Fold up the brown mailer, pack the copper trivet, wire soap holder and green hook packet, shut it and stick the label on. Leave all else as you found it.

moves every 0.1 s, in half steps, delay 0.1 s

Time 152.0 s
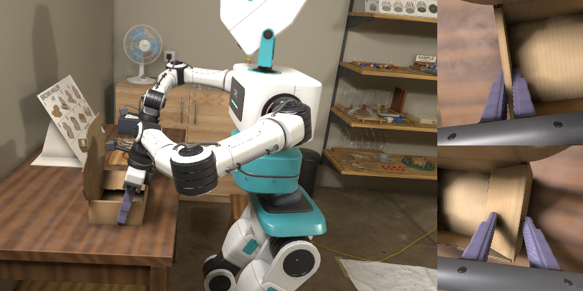C519 R441635537478594474491525596043e465561631 L445644489475597497491501600009e496574424

R500544500532500500500
R501546498530500499490e476496424
R499536504519500501489e487498456
R499522502503498499490e499506497
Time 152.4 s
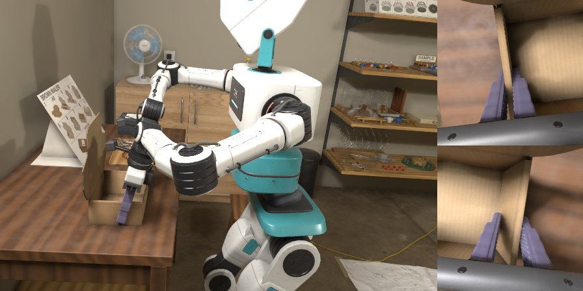C519 R441642539475597499491499600029e459559614 L445644489475597497491501600009e496574424

R502514507497498497490
R500514511499500497490
R500514511501500498490
R501514509503500497490
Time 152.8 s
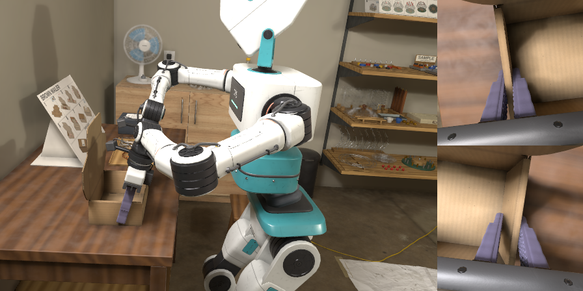C519 R440642539475597496491502600023e459559615 L445644489475597497491500600009e496574424

R502514507505498498490
R502516507505498498490
R502516507505500498490
hold
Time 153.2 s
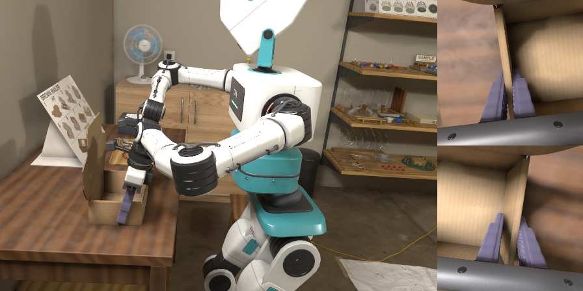C519 R440642540475597496491502600021e459559615 L445644489475597497491500600009e496574424

hold
hold
R501508503
R502502501503500497500
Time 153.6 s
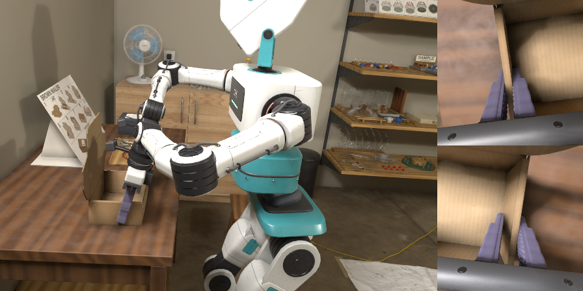C519 R440642540475597496491502600021e459559615 L445644489475597497491500600009e496574424

R501500503491498496500
R500502504478498496490
R501502503482498497491
R500502500496500499492
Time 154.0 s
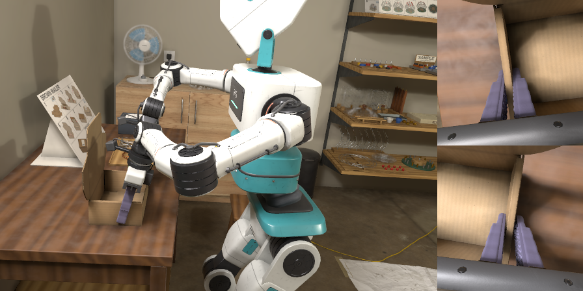C519 R440642541477596486491512599015e461561622 L445644489475597497491501600009e496574424

R500502500509500499492
R500502500513500501493
R500504500515500500500
R500504500515500500500
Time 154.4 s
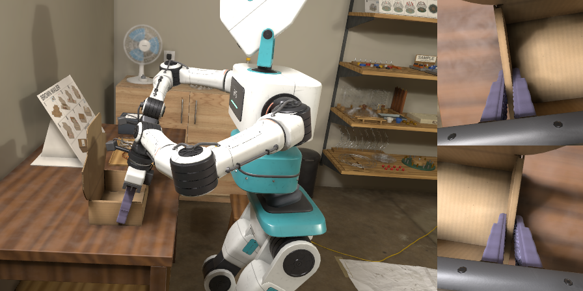C519 R440641541476597492491506599013e461560620 L445644489475597497491500600009e496574424

R500504500511498500500
hold
hold
R500504500
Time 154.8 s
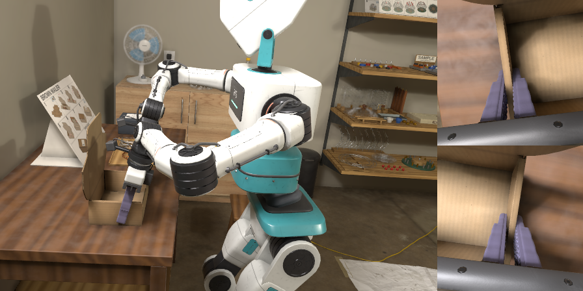C519 R440641541476597497491500600012e459559616 L445644489475597497491501600009e496574424

R500504500500500500490
hold
hold
hold
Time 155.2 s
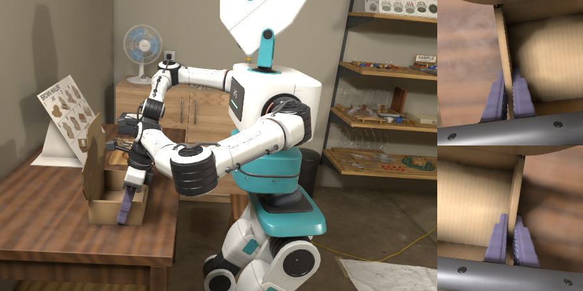C519 R440641541476597497491501600009e459559616 L445644489475597497491501600009e496574424

hold
hold
R499512497
R499518497
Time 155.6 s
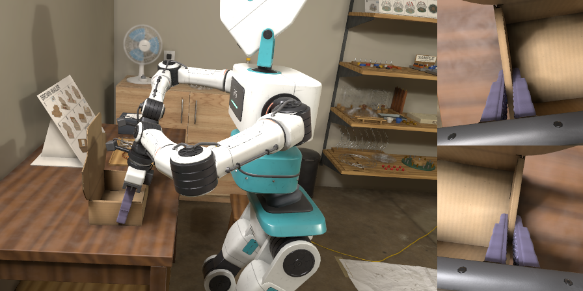C519 R440641541476597498491500600009e459559616 L445644489475597497491501600009e496574424

R499526497
R501532498
R501534498
R501532498501498498510 L502526501501500496510
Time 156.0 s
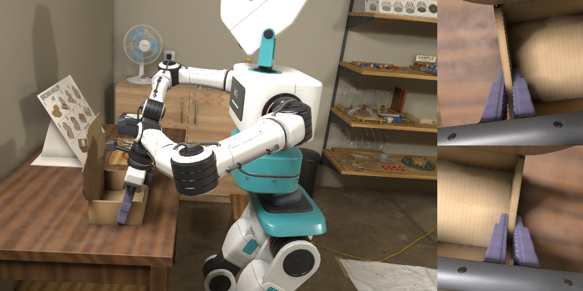C519 R440642541475597498491500600009e459560616 L445644489475597497491500600009e496574424

hold
hold
L498520499
R494518498498500499500
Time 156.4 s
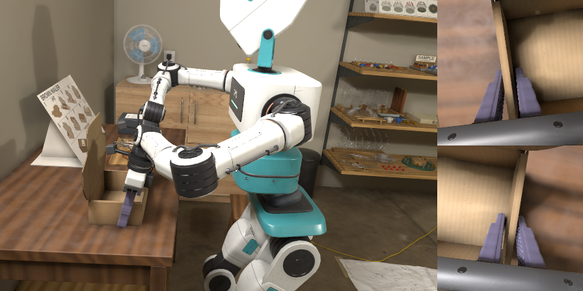C519 R441645541476597499490499600019e459560615 L446647489476597498491500600019e496575424

hold
R500494500 L496502499
R500472500e499478504 L496470499
R498442499e502462505 L496434499e499482497
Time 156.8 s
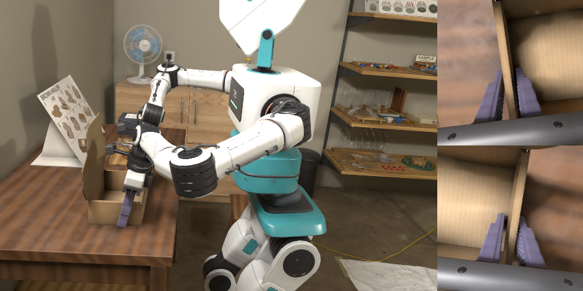C519 R441644541476597498491500600019e459561615 L446646489477597498491500600019e496575424

R500422500e504456506 L499412502e494458498
R500420500501500498481 L500416500499500497481
R494444500501500486500 L494440498501498487500
R492474499503500475500 L492474499503500477500
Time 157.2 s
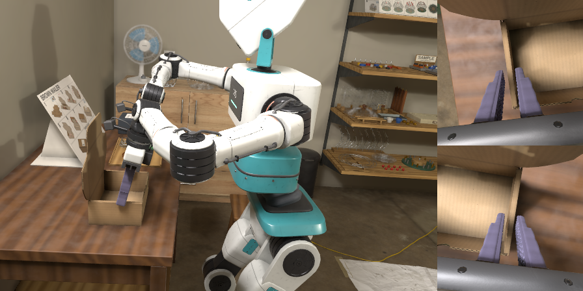C519 R440628541477597498490500600019e460552617 L445628489478597498491500600019e495566423

R493500497503500482500 L493500502501500481500
R499516497 L497516501
R502522501 L500522500500500500500
R500522500 L500522500
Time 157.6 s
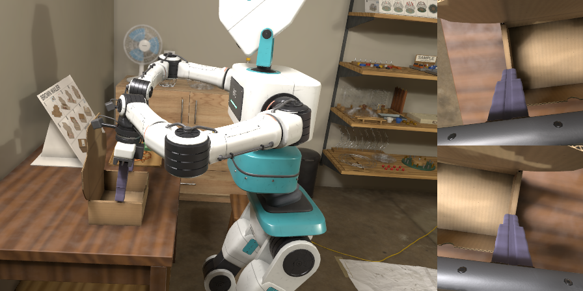C519 R439628540488599499490500600000e459553615 L444628489489599498490500600000e492565426

R500522500 L500522500
R499528502 L501528498
R499528502 L501528498
R499528502501500498500
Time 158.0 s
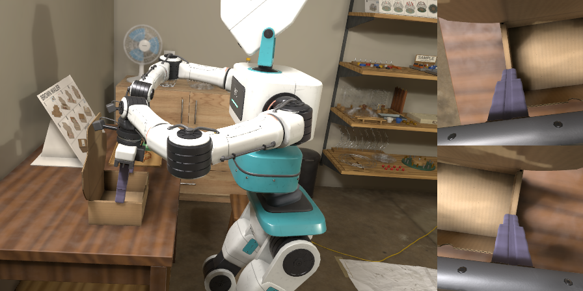C519 R439629540487599499490500600000e459554615 L444629489487599499490500600000e493566426

hold
hold
R499506504 L498506499
R498482510499500497540 L497482497501502496500
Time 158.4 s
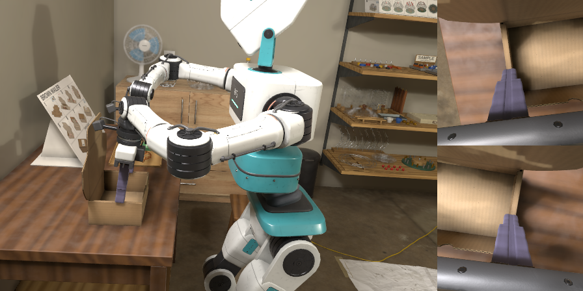C519 R439629540487599499490500600000e459554615 L444629489487599499490500600000e493566426

R494456532497500492540 L495450479510502496500
R492442557494498487540e521474556 L495426453518500492500
R491462578498496488540 L493436431523500492500
R491490593500494494540 L492452417524502494500
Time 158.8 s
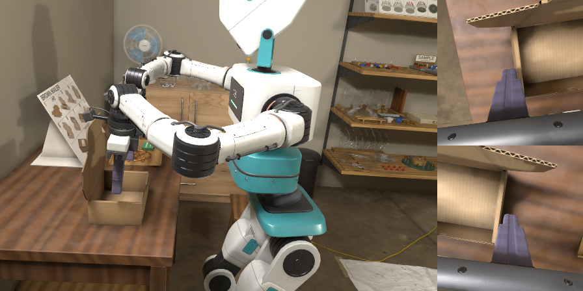C519 R438620549494600496490503599001e462551622 L443618482493599508491491599000e496563422

R491502598501494496540 L492460413523502496500
R491502598503494499540 L492458413523500496500
R491502598503492499539 L492458413521500495500
R491504598503492497531e542502556 L492462417521502495500
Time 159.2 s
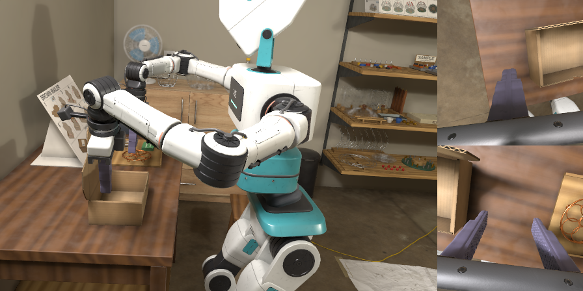C519 R436620571497600497485503599083e470552639 L442608462496596527491473596000e508562412

R491504598503492497500e543500549 L497478449
R491502600503494497512e545502548
R491502600503494497500 L500500500
R491504598503494499512
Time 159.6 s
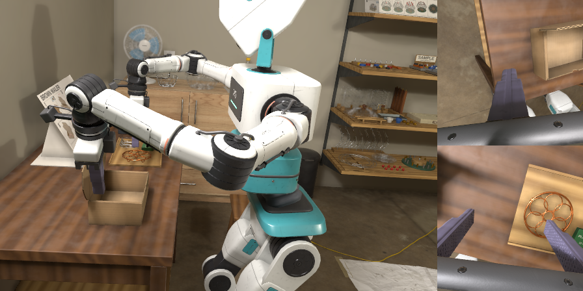C519 R434620593499600498479502598116e480553651 L441604453497594534492466594000e512561409

R492514591503494499500 L500502500500500500500
R493530583503494499500
R495560552503496499500
R499580519
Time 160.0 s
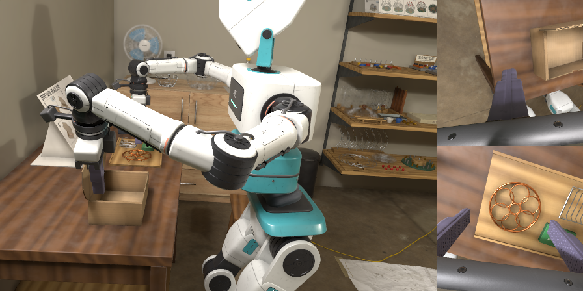C519 R432625612500600499474501597128e490555659 L441604453497594534492466594000e512561409

R500556504
hold
hold
hold
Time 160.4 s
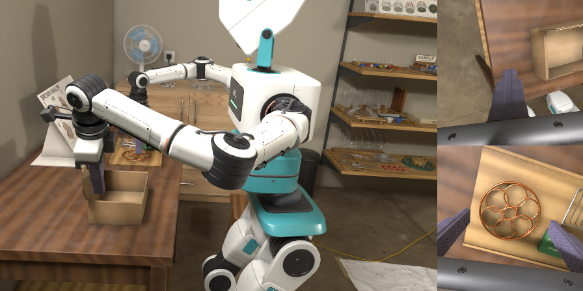C519 R432635613500600500474500597128e490559660 L441604453497594534492466594000e512561409

R496526499
R494550498e489506496
R496548499
R498530499
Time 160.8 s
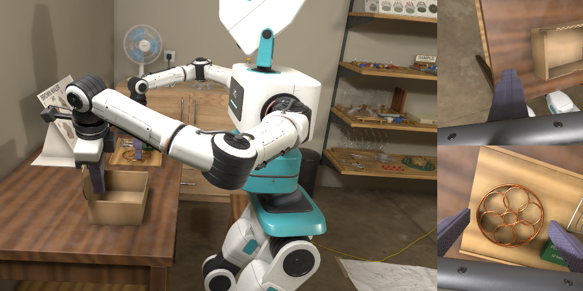C519 R431642613501600500474500597128e489560659 L441604453497594534492466594000e512561410

R500518500 L500500500
R500510500
hold
R500502500
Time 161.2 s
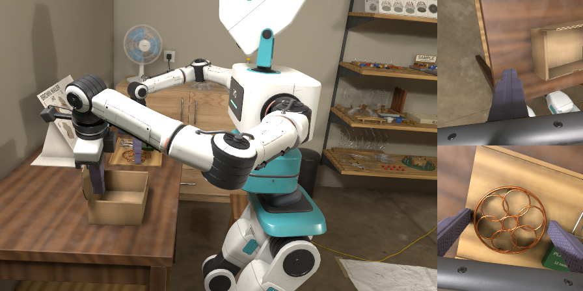C519 R431645613500600500474500597128e488561658 L441604453497594534492466594000e512561410

R500500500500500500480
hold
R500500500
hold
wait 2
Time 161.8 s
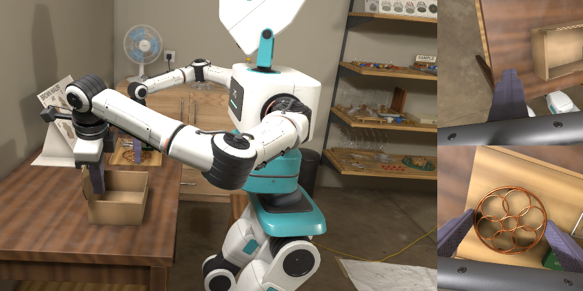C519 R431645613500600500474500597114e488561658 L441604453497594534492466594000e512561410

R500498500500500500492
R500488500
R500472500
R500442500
R501414498
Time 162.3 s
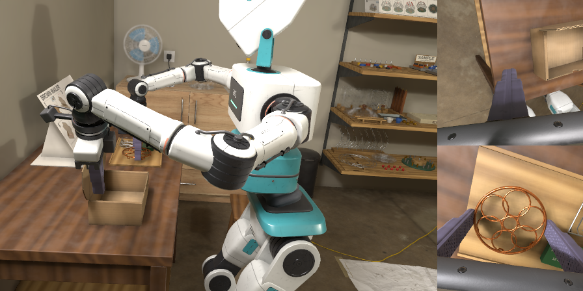C519 R431641613500600500474500597114e489560659 L441604453497594534492466594000e512561410

R501408486
R503418465
R505448438501502498500e467478474
R506478414500506500500e459482467
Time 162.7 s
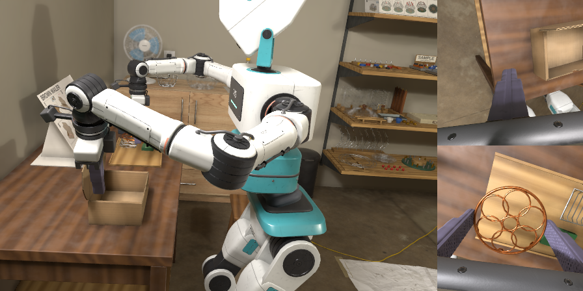C519 R432622607500600500474500597114e488556658 L441604454497594534492466594000e512561410

R508496404500506500500e452488457
R507500402500504500500e450494452
R507502402500504500500e449496445
R509502400498504499500e452494442
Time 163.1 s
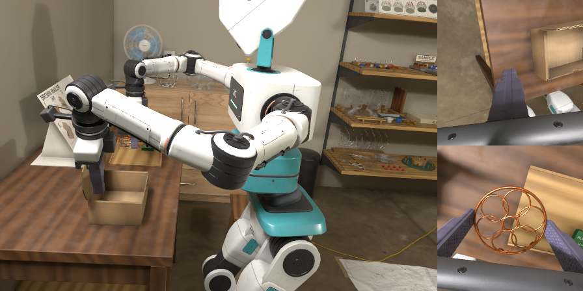C519 R433621586500600501478499598114e478553649 L441604453497594534492466594000e512561410

R509500400498504499500e455494439
R507500402497504501500e458492434
R507500402499504502500
R509500402500506500500
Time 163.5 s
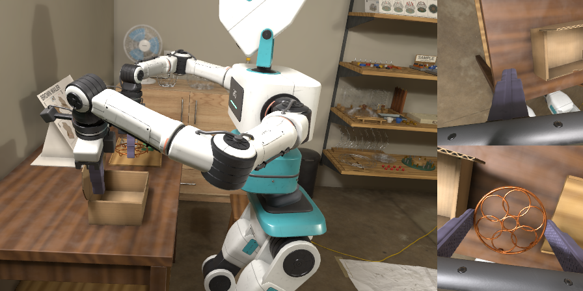C519 R435621564500600500482500598114e468551634 L441604453497594534492466594000e512561410

R509500402498506499500
R509500402497504501500
R509502402499504502500
R509502402499504502500e482496411
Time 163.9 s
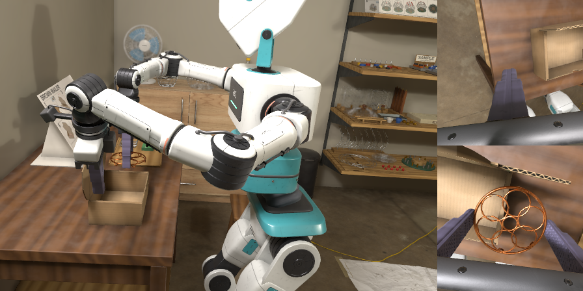C519 R438622542500600500486500599114e460551616 L441604454497594534492466594000e512561410

R507500402498504499500e488496411
R507498402497504501500e493502409
R509500402499504502500e500500408
R508500409499504502500
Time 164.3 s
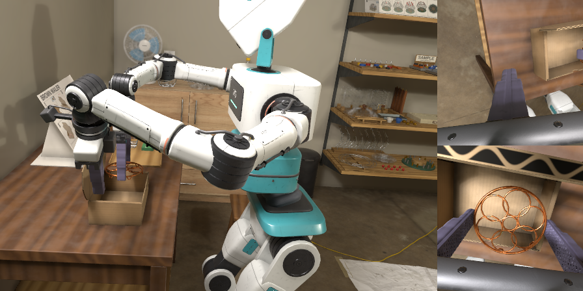C519 R440622520500600501489500599114e457551596 L441604453497594534492466594000e512561410

R505500444
hold
hold
hold
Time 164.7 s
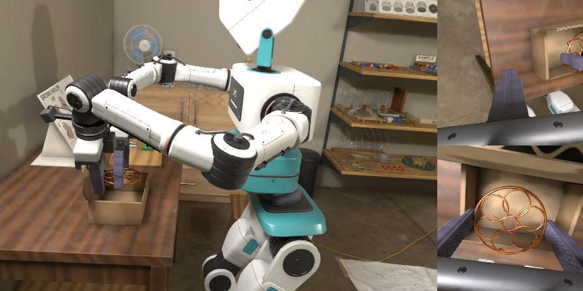C519 R441622511500600500490500600114e458551583 L441604453497594534492466594000e512561410

R496524500
R494550500
R496564500
R499566502
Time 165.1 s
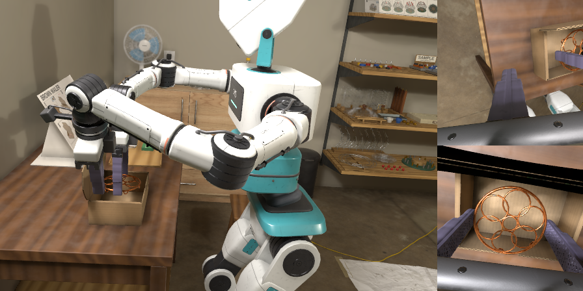C519 R440629511500600500491500600114e458554583 L441604453497594534492466594000e512561410

R500566500
R500562500e501528496
R500546500e501518496
R500528500
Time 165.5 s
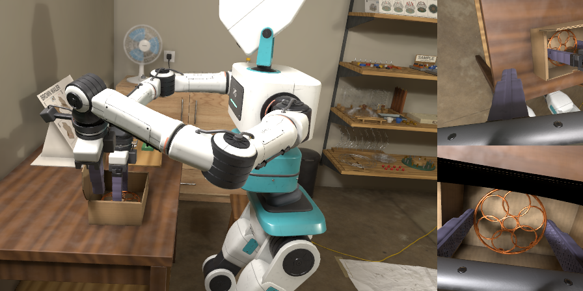C519 R440643511500600500490500600114e458562582 L441604453497594534492466594000e512561409

R500514500
R500506500500500500510
hold
R500502500
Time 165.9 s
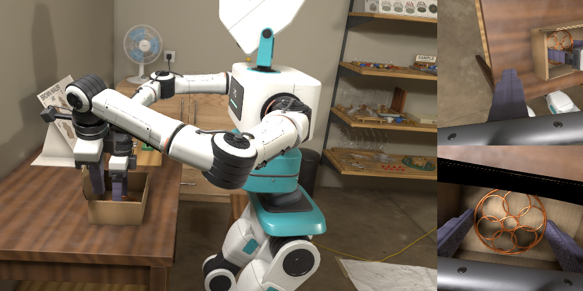C519 R440646511500600500490500600114e458564582 L441604453497594534492466594000e512561409

hold
hold
hold
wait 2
R502478501
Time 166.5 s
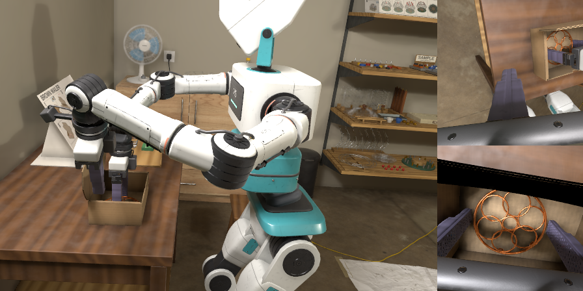C519 R440646511500600500490500600124e458564582 L441604453497594534492466594000e512561410

R500456500
R498444499
R500440500
R500436500
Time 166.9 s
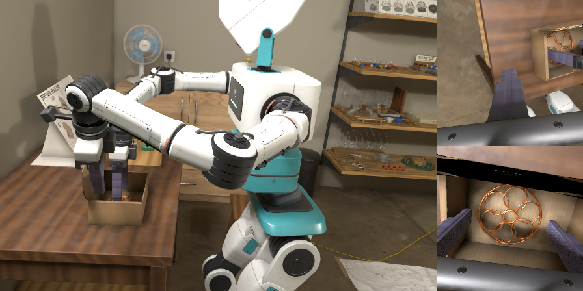C519 R440637511500600500490500600124e458560583 L441604453497594534492466594000e512561410

R500436504e500462504
R502438522e499462523
R500442548e498466549
R493464572e498480575
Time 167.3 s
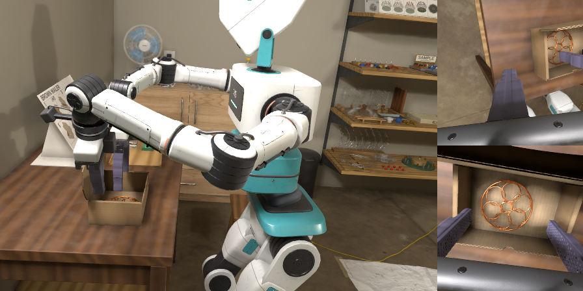C519 R440623514500600500490500600124e458553586 L441604453497594534492466594000e512561410

R485490591e500492586
R482502598
R482502598
R484502599501498498500
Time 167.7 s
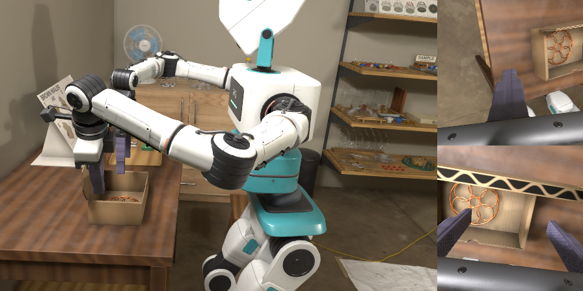C519 R436620534499600500490500600124e458550604 L441604453497594534492466594000e512561410

R484502601
R482500600e527496579
R482500598
R482500598
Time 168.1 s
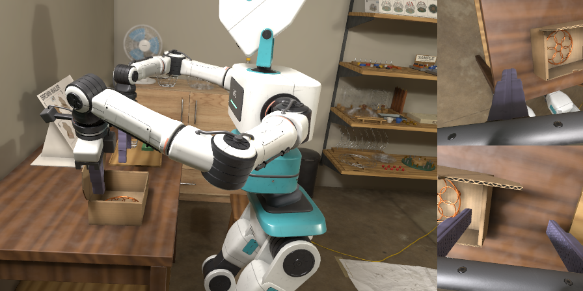C519 R432620556500600499489501599124e462551623 L441604453497594534492466594000e512561410

R482502598
R482502598
R484500599
R484500601e539500552
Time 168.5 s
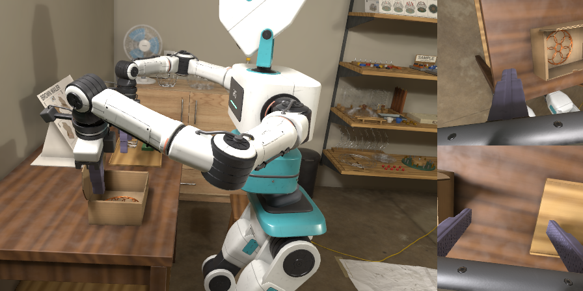C519 R428620578500600499489501599124e470552639 L441604453497594534492466594000e512561410

R482502600502500501497e541498549
R482500598e541500544
R482500598500500500497
R482502598
